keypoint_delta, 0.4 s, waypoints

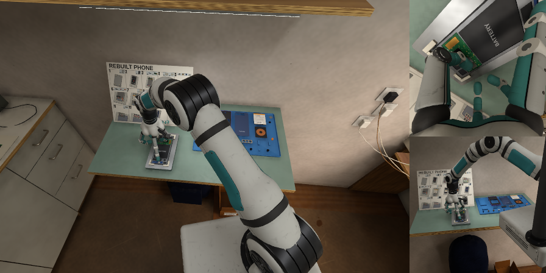R -236 793 581, -4 100 0, -100 -4 7, 40, tips 0 -28 133, 111 -36 131, 16 22 133, -16 23 133, -112 -37 130. Base. Camera 817, 0 80 61, 100 0 0

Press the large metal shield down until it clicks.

R501508499494500501503500501t500500500i502499497m501500500r500500499l501500501 B499500500
